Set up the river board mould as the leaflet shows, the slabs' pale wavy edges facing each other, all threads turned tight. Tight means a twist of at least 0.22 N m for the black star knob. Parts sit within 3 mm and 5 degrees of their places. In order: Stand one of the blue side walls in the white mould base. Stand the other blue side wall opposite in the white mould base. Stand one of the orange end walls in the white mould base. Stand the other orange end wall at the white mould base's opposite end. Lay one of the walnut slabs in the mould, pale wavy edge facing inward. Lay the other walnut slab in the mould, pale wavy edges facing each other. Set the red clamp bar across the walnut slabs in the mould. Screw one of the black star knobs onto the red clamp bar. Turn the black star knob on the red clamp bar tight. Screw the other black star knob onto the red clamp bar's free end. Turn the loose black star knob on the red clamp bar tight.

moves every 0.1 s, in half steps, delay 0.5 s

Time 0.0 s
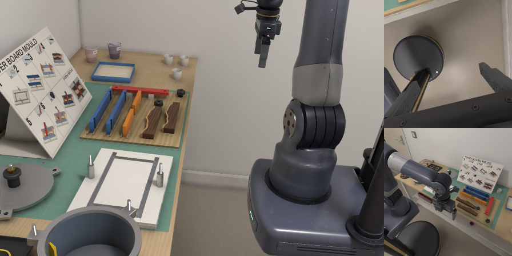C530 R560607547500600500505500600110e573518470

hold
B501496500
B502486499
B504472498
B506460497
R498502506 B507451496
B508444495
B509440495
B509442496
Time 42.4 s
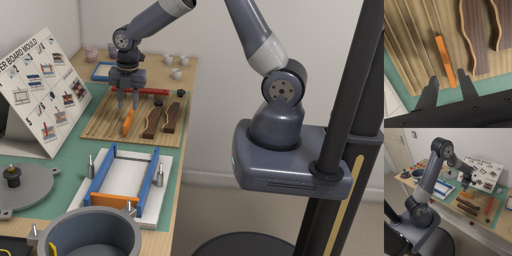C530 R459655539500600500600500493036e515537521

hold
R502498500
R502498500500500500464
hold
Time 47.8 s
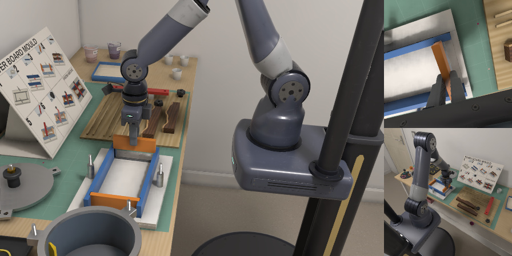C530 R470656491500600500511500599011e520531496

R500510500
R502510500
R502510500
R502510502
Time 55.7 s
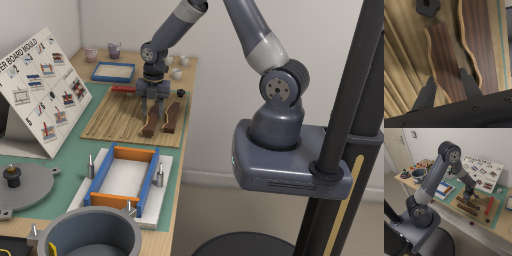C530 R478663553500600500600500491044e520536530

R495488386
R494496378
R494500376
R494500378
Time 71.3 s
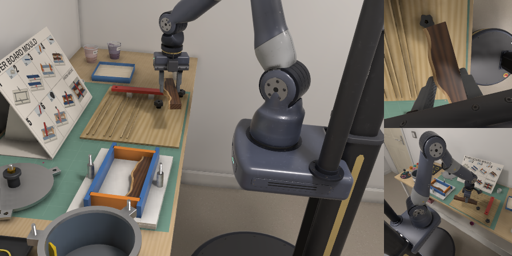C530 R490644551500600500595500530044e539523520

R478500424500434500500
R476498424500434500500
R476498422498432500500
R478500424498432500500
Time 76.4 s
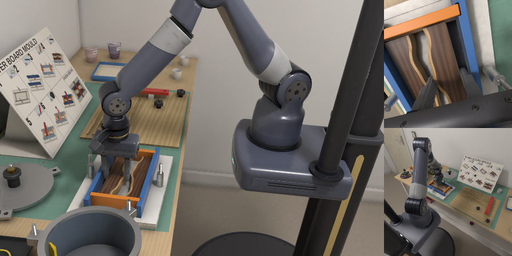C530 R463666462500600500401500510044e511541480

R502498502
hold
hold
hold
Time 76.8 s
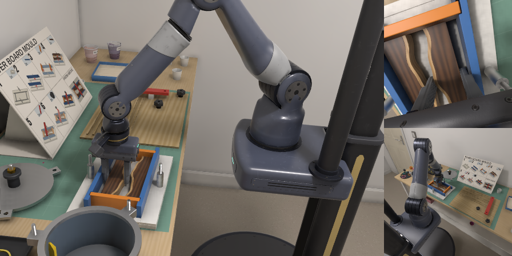C530 R463668462500600500401500510044e510542479

hold
hold
R500498500500500500510
R500498500500500500505
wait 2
R502496502
R502488502
R502480504
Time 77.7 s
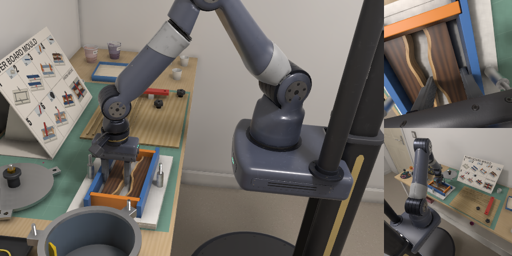C530 R462668462500600500401500510049e510542479

R502480506
R503482510500500502500
R503488512
R503494512
R503498508
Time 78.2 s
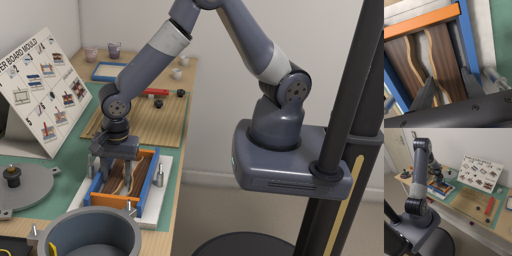C530 R463666462500600500401500510049e511541480

hold
R500500502500500500465
hold
hold
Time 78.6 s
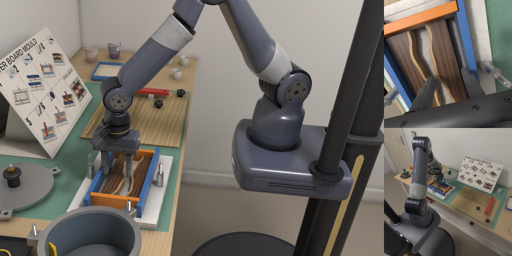C530 R463663464499600500401499510049e513539481

R502498502
hold
hold
hold
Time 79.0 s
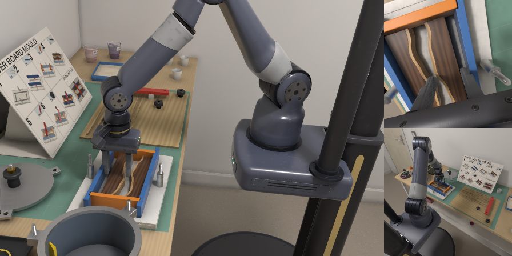C530 R463663464500600500401500510037e513539481

R502502502
R502508502
R502510502
R500508502
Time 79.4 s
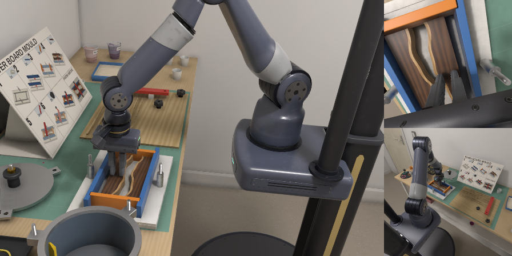C530 R463663464500600500401500510014e513539481

R498502502
R494502502
R490502503
R488502503
R488502503
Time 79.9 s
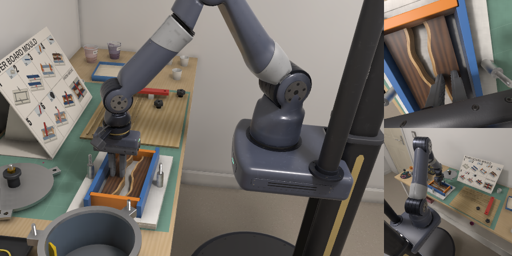C530 R463665464500600500401500510014e512540481

R488502503
hold
R498498502
R500488502
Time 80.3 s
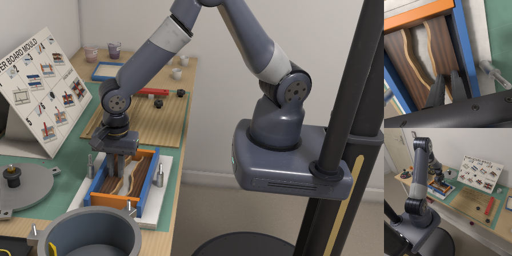C530 R461665464500600500401500510014e511541481

R500474500
R502466500
R502462500
R502472502
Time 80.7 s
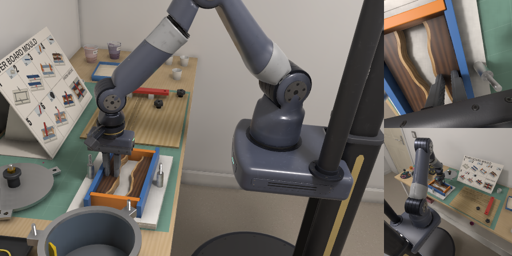C530 R459665465500600500401500510014e510541482

hold
hold
hold
hold
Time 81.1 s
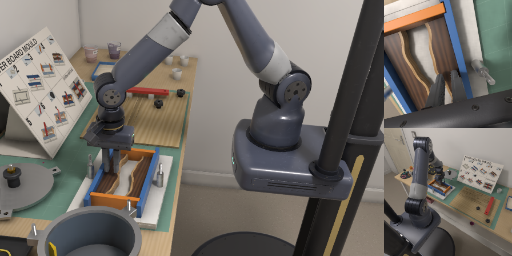C530 R459660465500600500401500510014e513538483

R502484502
R502468504500502500500
R501450514500506500500
R503444532500510500540
R507458566500520500500
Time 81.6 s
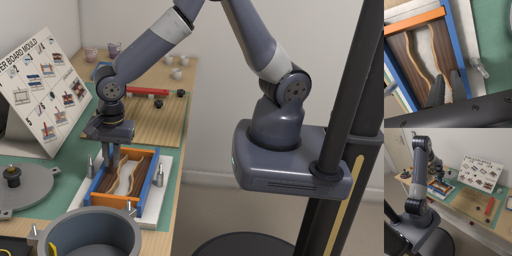C530 R459657465500600500401500510014e514537483

R512480595500530500500
R513496613500534500500
R514500621500538500500
R514502623500538500500
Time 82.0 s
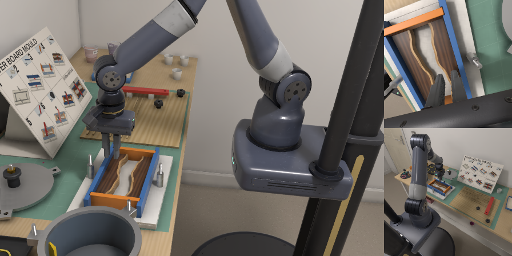C530 R459648468500600500401500514014e519533486

R512502623500538500500
R512504621502538500500
R514502625502540500500
R514502621500538500500
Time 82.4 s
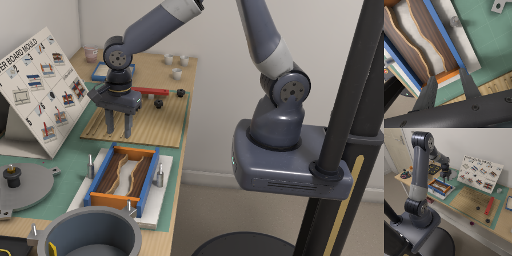C530 R462646491500600500408500539050e522529497

R514502621500538500500
R514504621502538500500
R512504621502538500500
R512502619502538500500
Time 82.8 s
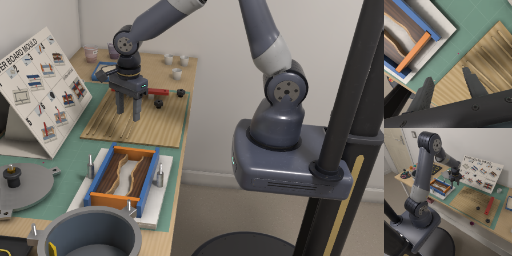C530 R464646518500600500423500564054e524529509

R514502621502538500500
R514504621500538500500
R512506621500538500500
R512510621502538500500
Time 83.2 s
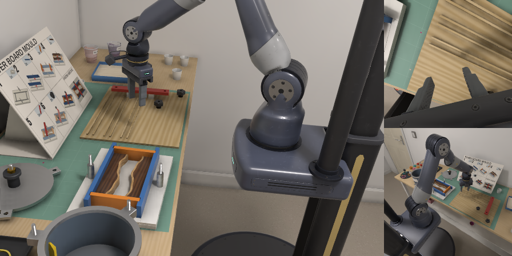C530 R467647545500600500445500584054e524531522

R514516617502538500500
R513522605502534500500
R511526591502530500500
R507520560500520500500
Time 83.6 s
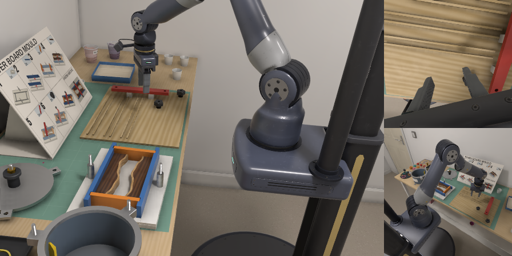C530 R469648572500600499472501596054e523537535

R503514536500512500500
R501506516
R502500504
hold
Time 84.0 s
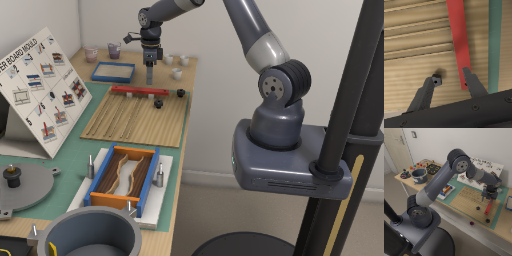C530 R472653596500600500498500600054e522546549

hold
hold
hold
R500498496
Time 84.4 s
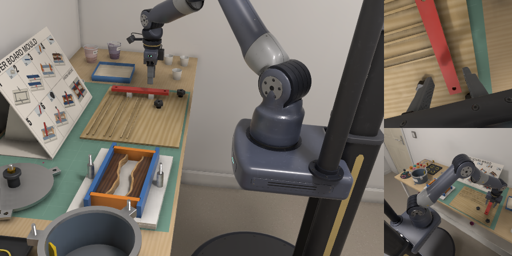C530 R472655601500600500504500600054e521549552

R500498494
hold
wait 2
R498514500
R494532500
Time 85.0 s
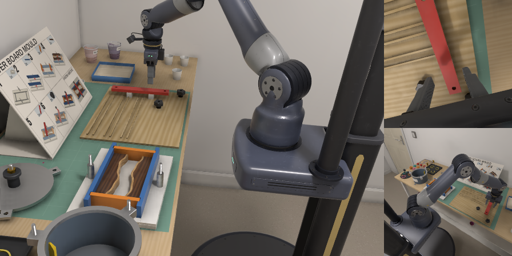C530 R472655601500600500504500600054e521549552

R490548501
R490554501
R494548498
R500536498
R502518500
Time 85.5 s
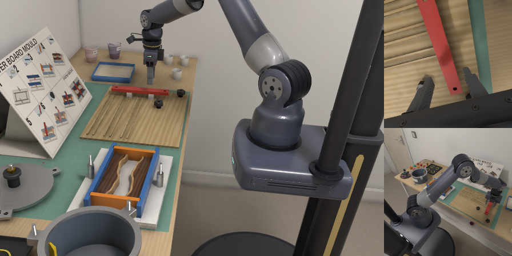C530 R472657600500600500504500600054e520551553

R502504500
hold
R502498498500500502463
hold
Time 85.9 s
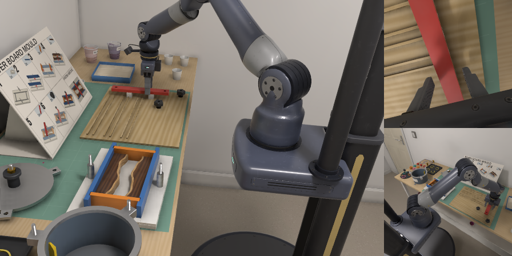C530 R469668601501600500504500600054e516557555

hold
hold
hold
hold
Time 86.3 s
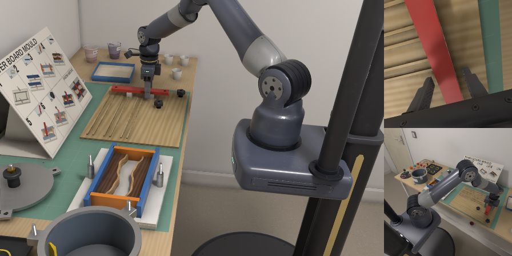C530 R470670601500600500504500600054e516558556

hold
hold
R502484500
R502464500
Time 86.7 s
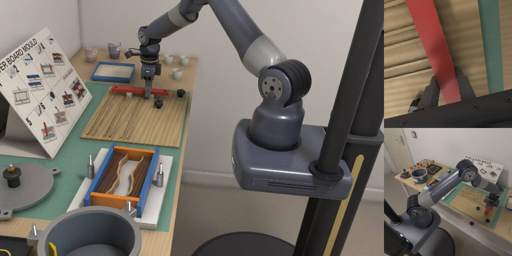C530 R470670601500600500504500600030e517557556

R500432500
R500406498
R501396484
R503406466
R504438431
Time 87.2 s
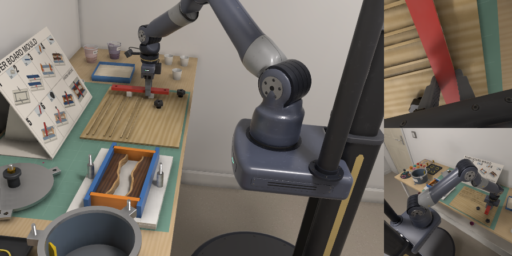C530 R470666601500600500504500600030e517555555

R504470399
R504488379500502500500
R506496375
R508498373500502500500
